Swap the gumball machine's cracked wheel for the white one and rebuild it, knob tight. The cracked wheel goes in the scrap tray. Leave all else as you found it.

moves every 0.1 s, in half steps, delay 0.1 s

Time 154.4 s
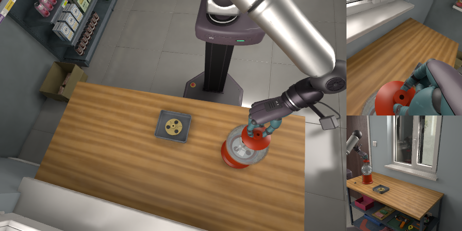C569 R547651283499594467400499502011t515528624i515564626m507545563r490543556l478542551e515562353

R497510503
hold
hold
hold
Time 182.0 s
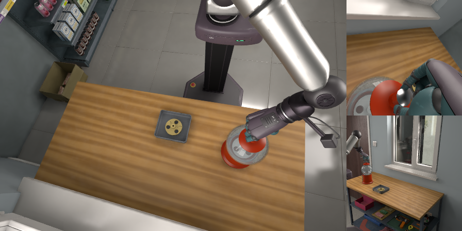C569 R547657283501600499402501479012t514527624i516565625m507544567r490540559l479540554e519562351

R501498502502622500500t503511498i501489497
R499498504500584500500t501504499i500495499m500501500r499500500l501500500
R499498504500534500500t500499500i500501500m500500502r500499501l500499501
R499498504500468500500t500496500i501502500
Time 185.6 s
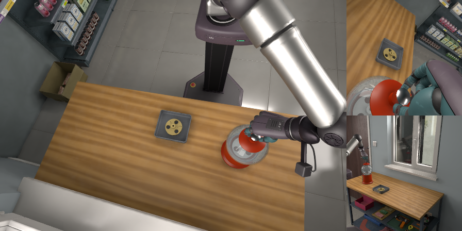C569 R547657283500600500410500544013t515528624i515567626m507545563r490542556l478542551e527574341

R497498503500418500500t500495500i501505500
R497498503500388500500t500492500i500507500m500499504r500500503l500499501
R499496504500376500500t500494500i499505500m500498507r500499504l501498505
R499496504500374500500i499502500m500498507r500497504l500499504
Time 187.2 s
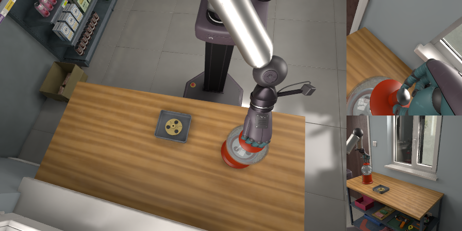C569 R547657283500600500485500401013t515527624i515567625m506543573r490540565l479539558e500556367

R500498502500624500500t502512497i502486496m500500497r500500497l501501498
R500498502500628502500t502513496i502485495m500500497r500500497l501500498
R499498504500628502500i502485496m500500497r500500497l500500498
R499498504500628502500t503514496m500500497r500500497l500500498
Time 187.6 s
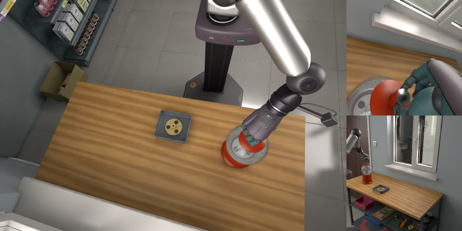C569 R547658283501600500421501439012t514527624i516565625m506544569r490540561l479540555e513557358

R499498504500628500500i502486496m500500497r500500497l500500498
R499498504502628500500
R501498504502626500500t503512497i502487496m500500498r500500498l500500499
R501498504502594500500t502505499i501494499m500500499r500501500
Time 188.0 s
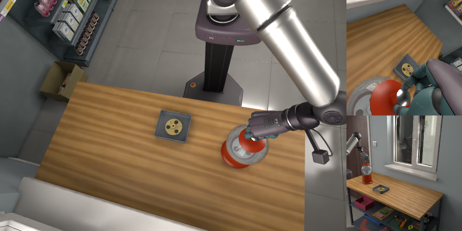C569 R547658283501600499401501514012t514527624i515565625m506544566r491540558l479540553e524567346

R501496504500546500500t500499500i500501500m500500501r500500501l500500501
R499496504500482500500t500497500i500502500
R499498504500426500500t500495500i500503500
R499498504500390500500t500493500i500507499m500500503r500500502l500500502
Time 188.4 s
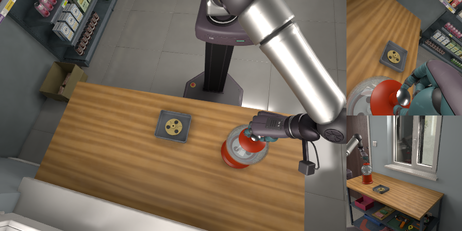C569 R547658283500600500405500532016t514525624i515568626m506544566r491540559l479540553e526572342

R498498501500376500500t501495500i500508499m500500505l500500503
R498498501500374502500i500505500m500500506r500500502l500500503
R497498503500374502500i500501501r500500502l500500503
R499498504500374500500m500500503
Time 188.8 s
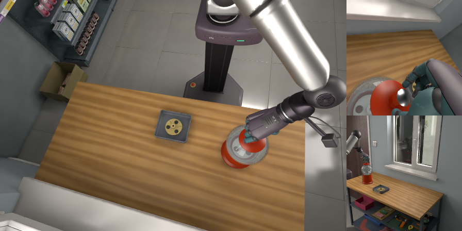C569 R547658282500600500410500457025t515520624i515576625m506543572r491540561l478539557e520562351

R499498504500374500500t500502501i500498500r499500504l500500503
R499498504499374498500t500504501i500494500
R499498504499376498500
R497496503499408498500t500505500i500494500
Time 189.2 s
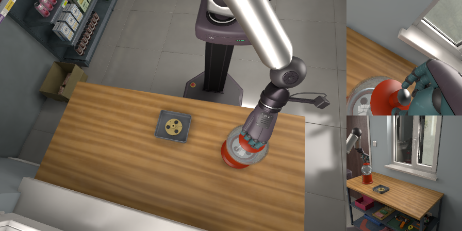C569 R547658283500600501469500405021t515522625i515572626m507543574r490540565l478539560e507555363

Rt500505500i500494500
R498498500499490498500t500501499i500497499
R500498502498506500500t501504498i501494498m500500499r500501499l501500499
R500498502500534500500t501509498i501490497m500500497r500500497l501500497
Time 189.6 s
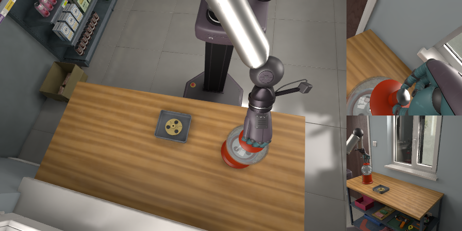C569 R547657283500600500498500400015t515526624i515568626m507543574r490540566l478539560e499556368

R500498502500574500500t501507499i501492498
R500498502500608500500t501507499i501491498m500500497r500500497l501500497
R500498502498622500500t501508498i501490497m500500497r500500497
R500498502500626500500t501510497i501489497m500500497l501500498
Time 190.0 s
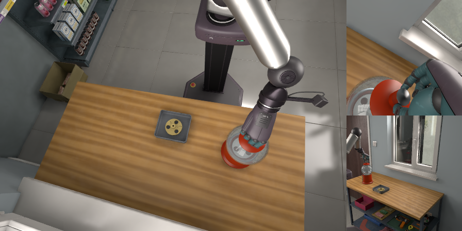C569 R547658283500600500452500412013t515527624i516567625m507543570r490540562l479540556e507555364

R500498502500626500500t501512497i501487497m500500497r500501497l500500498
R500498502502628500500t502513497m500500497l500500498
R499498504501628502500m500500497r500501497l500500498
R499498504502626500500t502515497i502485496m500500497l500501498
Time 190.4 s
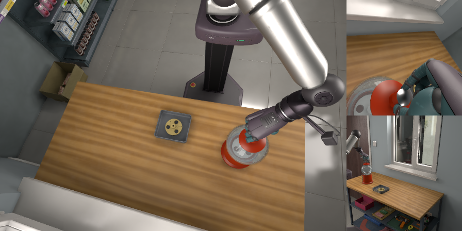C569 R547658283501600499404501473013t514527624i515566625m507544566r490541559l479540554e519561352

R499498504500626500500t502515496m500501498r500501498l500501498
R499498504500598500500
R499498504502556500500
Ri503484495m500501499r500502499l500501499
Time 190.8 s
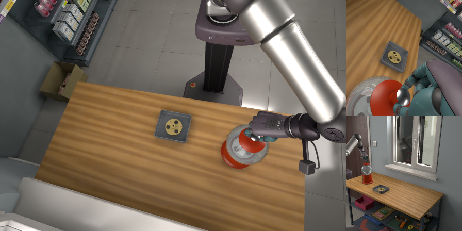C569 R547658283500600499409500541012t515528624i515566625m507544564r490541557l478541552e527572342

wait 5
R498498501
hold
hold
R497498503500498500500t500510497i501489497
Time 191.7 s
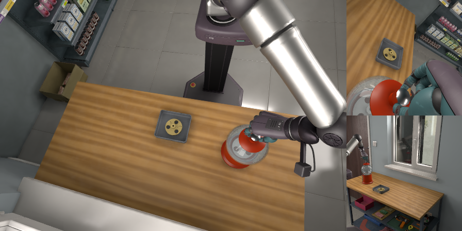C569 R547658283500600500411500545013t516528624i516566625m507545563r490543556l478542551e527574341

R497498503500488500500t500503499i500497499
R497498503498456500500t500499500i500501500
R497498503498420500500t500497500i501504500
R497496503500398500500t500495500i501505500m500500501
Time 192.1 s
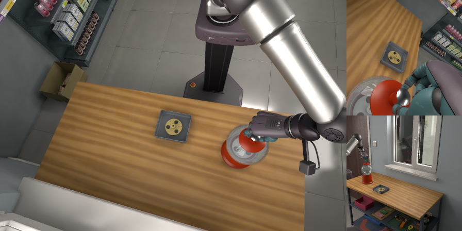C569 R547658283500600500405500530015t516526624i515568625m507545563r490543556l478542551e527572342

R499496504500390500500t499492500i500507500m500499505r500499502l500499501
R500496502500388500500t499495500m500499506r500498506l501498505
R500498502498388500500t499505500i499496500m499499510r500497510l501498508
R499498504498388500500t500506500i499496500
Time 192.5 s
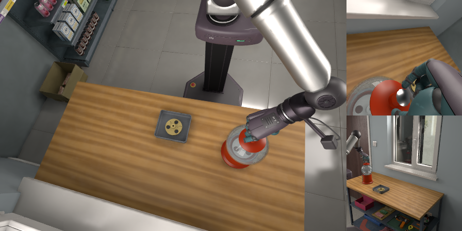C569 R547657283500600500408500461025t515520624i515574625m507544568r490541560l478540554e520562351

R499498504498396500500i500495500
R499498506500430502500t500504500i500495500m500500501
R499498504500470500500i500495500
R500498502498498500500t500501500i500498500
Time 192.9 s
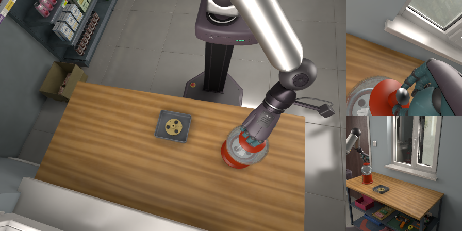C569 R547657283499600500443500418015t515526624i515569626m506543574r490540566l479539559e511556361

R498500501499514498500t500506499i501493498m500500498r500501498l500500499
R498500501500546500500t501511497i502488496m500500497r500500497l500500497
R498500501500580500500t501512497i502488497m500500497l501500497
R500498502500602500500t502514496i502488497m500500497r500500497
